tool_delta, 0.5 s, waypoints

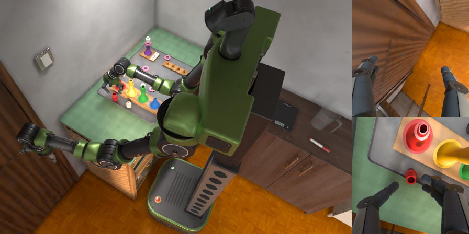R -263 1236 951, 0 100 0, 100 0 2, 47, tips 0 -33 146, 12 32 147, -12 32 147. L -551 1180 498, -47 88 9, 86 48 -17, 126, tips 0 75 145, 12 -74 147, -12 -74 147. Base. Camera 1325, 8 84 54, 100 -9 0

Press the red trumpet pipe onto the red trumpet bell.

R501500529500500500488t500507500i500493500m500492500 L500500500 B500500500
